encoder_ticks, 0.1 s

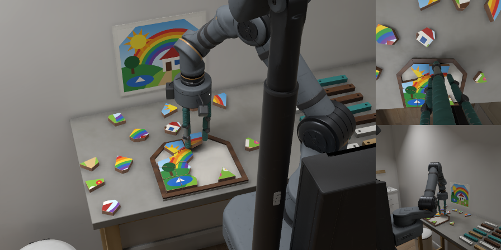R joints 29 -66 36 100 -14 52 -22, 507 154 829, 0 0 -100, 70 -71 0, 48. Torso joints 674. Base. Camera -728 488 1947, 74 -19 -64, -27 -96 -2
2380,1299,2453,3181,1892,2640,1802,48,674,0,0,2048

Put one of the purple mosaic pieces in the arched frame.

2382,1297,2458,3185,1895,2630,1818,40,674,0,0,2048
